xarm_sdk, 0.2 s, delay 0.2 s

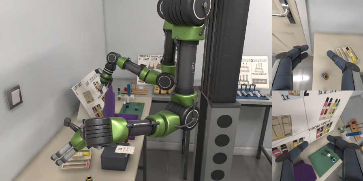R 479 -407 1049, 22 -52 -83, -46 -80 38, 49, tips 0 -34 145, 12 33 147, -12 33 147. L 502 329 1069, 75 -14 -64, -18 -98 0, 49, tips 0 34 145, 12 -32 147, -12 -33 146. Base. Camera 216 977 1531, 4 -94 -34, -100 -3 -2
right.set_servo_cartesian([479.3, -407.4, 1049.2, 155.5, -24.8, -19.2])
right.set_gripper_position(332)
right.move_thumb(0.0, -33.8, 145.3)
right.move_index(11.5, 32.7, 146.6)
right.move_middle(-11.5, 32.6, 146.9)
left.set_servo_cartesian([502.3, 328.7, 1069.2, 179.8, -50.1, -9.9])
left.set_gripper_position(332)
left.move_thumb(0.0, 33.7, 145.5)
left.move_index(11.5, -32.3, 146.6)
left.move_middle(-11.5, -32.8, 146.3)
base.move(0.0, 0.0, 0.0)

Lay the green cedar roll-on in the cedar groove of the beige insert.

right.set_servo_cartesian([449.4, -521.2, 1031.7, 152.3, -33.2, -31.3])
right.move_index(11.5, 32.8, 146.5)
right.move_middle(-11.5, 32.7, 146.8)
left.set_servo_cartesian([502.4, 328.9, 1069.1, 179.8, -50.1, -9.9])
left.set_gripper_position(335)
left.move_thumb(0.0, 34.0, 145.5)
left.move_index(11.5, -31.8, 146.1)
left.move_middle(-11.5, -32.5, 146.3)
